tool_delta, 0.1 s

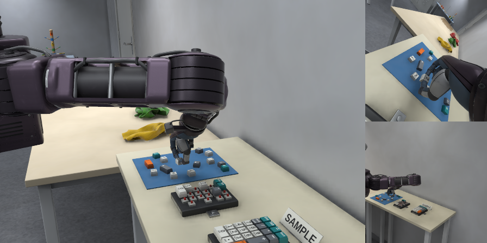R -20 382 903, 0 100 0, -42 0 91, 6, tips 15 26 90, 15 52 92, 5 37 53, -8 34 48, -18 35 43. Base. Camera 428, -1 29 96, 100 4 0

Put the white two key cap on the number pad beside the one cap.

R514442501500500508494t500506497i501493497m500500500r500500500l501499500
